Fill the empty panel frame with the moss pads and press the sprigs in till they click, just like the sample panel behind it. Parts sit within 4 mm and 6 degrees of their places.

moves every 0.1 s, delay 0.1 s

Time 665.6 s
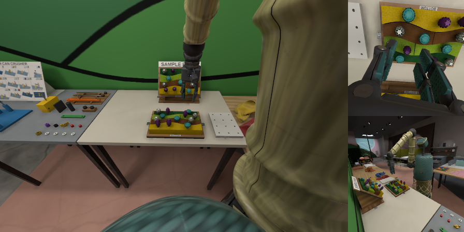C541 R519579381500600501403500524043e514453281 E472541

hold
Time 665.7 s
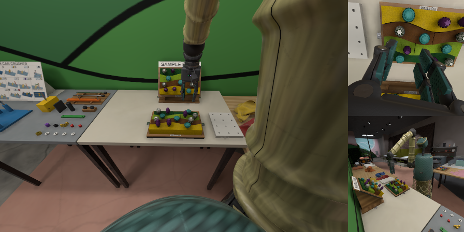C541 R519579381500600501403500524043e514453281 E472541

R500500500
done
